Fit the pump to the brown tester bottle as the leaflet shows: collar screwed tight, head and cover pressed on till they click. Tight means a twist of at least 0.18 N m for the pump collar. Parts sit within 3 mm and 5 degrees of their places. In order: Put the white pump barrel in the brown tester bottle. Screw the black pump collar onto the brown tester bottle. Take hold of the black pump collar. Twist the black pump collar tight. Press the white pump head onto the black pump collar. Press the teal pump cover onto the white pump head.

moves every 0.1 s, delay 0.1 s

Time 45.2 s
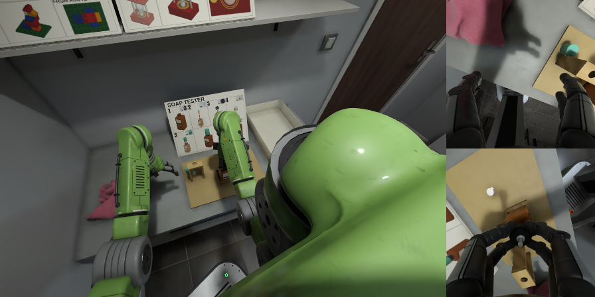C552 R506672369500600500472500404012t519486646i518514646m482516646r482484646e526630297 L439663341500600500574500567126t518574647i518426647m482426647r482574647e450616266

R500500499500554500500
R500500499500554500500
R500500499500555500500i501486495m501485494r501515494
R500500499500555500500
R499500499500554500500e499502503 Le500501501
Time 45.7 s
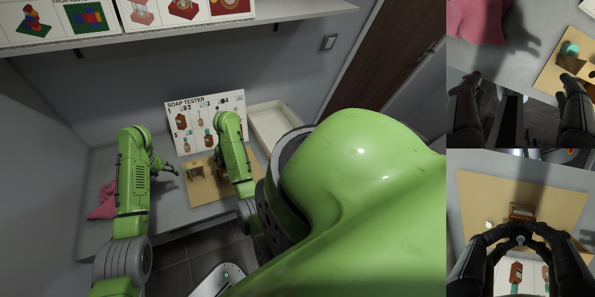C552 R506672370500600501405500469012t519486646i518514646m482516646r482484646e526634298 L439663341500600500574500567126t518574647i518426647m482426647r482574647e450616266

R500500499500554500500i501486494m501485494r501515494
R500500498500554500500i501486494m501485494r501515494
R500500499500554500500i501486494m501485494r501515494
R500500499500555500500i501486494m501485494r501515494
R500500498500555500500i501486495m501485494r501515494
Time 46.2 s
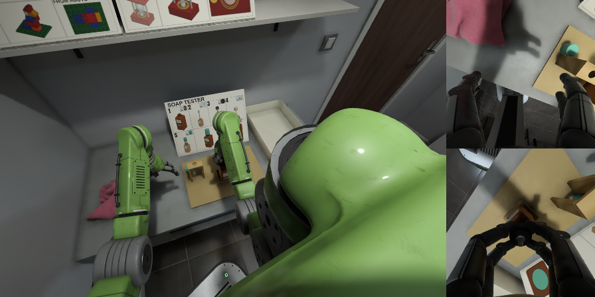C552 R506673370500600500428500569012t519486646i518514646m482516646r482484646e526636299 L439663341500600500574500567126t518574647i518426647m482426647r482574647e450616266

R500500498501554500500i501486495m501485494r501515494
R500500499501554500500i501486495m501485494r501515494
R500500498500554500500i501486494m501485494r501515494
R500500498500550500500t499508497i501489496m501489496r501511496
R500500498500532500500t500503499i500496499m500496499r500504499
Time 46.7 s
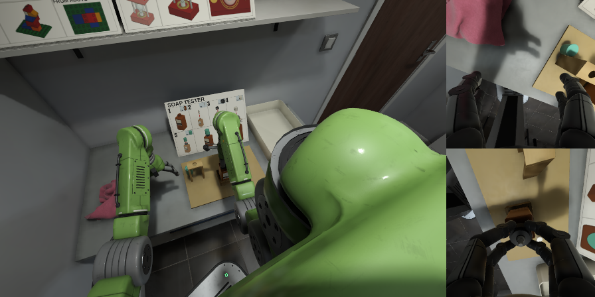C552 R506673370500600500507500600012t519486646i518514646m482516646r482484646e525638300 L439663341500600500574500567126t518574647i518426647m482426647r482574647e450616266

R500500498500514500500t500499500i500501500m500501500r500499500
Ri500501500r500499500
Rt500498500i500501500m500501500r500498500
Rt500497500i500502500m500502500r500497500
Rt500493500i500507500m500505500r500494500
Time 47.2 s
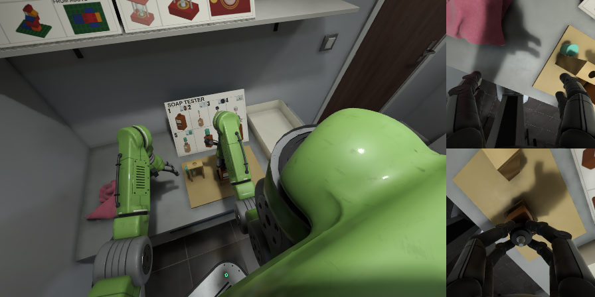C552 R506673370500600500527500596017t519483646i518517647m482519646r482482646e525638300 L439663341500600500574500567126t518574647i518426647m482426647r482574647e450616266

Rt500492500i500510500m500508500r500491500
Rr500494500
Ri500504499m500502500r500498500
Ri500500499
R500499499i500499500
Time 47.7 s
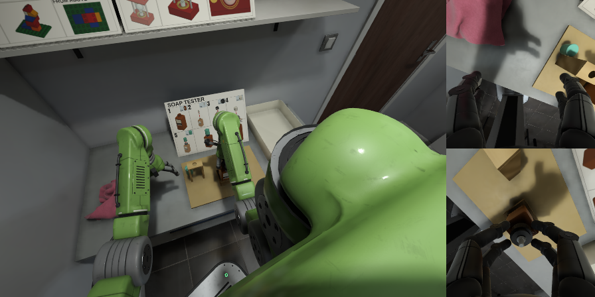C552 R506673369500600500527500596034t519475646i518525646m482525646r482475646e525638300 L439663341500600500574500567126t518574647i518426647m482426647r482574647e450616266

Rt499500500
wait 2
R500499498500477500500
R500499498500455500500
R501500498500444500500
R500499499500443500500
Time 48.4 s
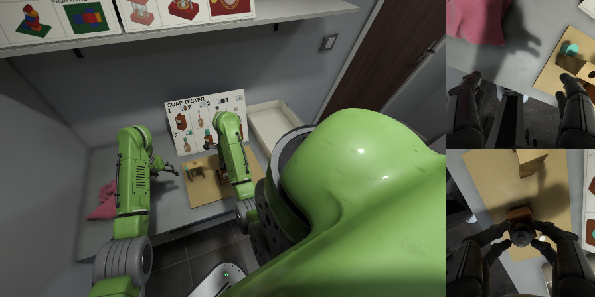C552 R506673369500600500476500597034t518475646i518525646m482525646r482475646e526637299 L439663341500600500574500567126t518574647i518426647m482426647r482574647e450616266

R500499499500443500500
R500499499500444500500
R500499498500444500500
R500499498500444500500
R500499499500444500500
